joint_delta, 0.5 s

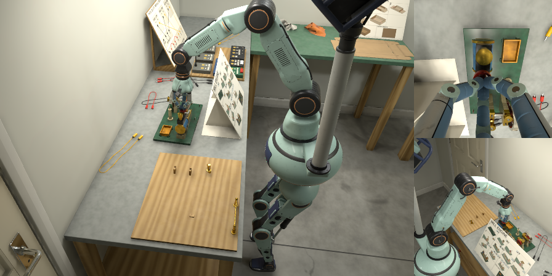R joints 7 25 100 2 49 24, 500 -61 1024, 1 1 -100, 84 -54 1, 0, tips 0 -7 147, 7 4 147, -6 4 148. Torso joints 314. Base. Camera 266 1120 1853, 8 -76 -65, -99 -12 3

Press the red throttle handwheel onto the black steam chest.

R500510503500488500500t500505497i495497498m506495496 B500500500
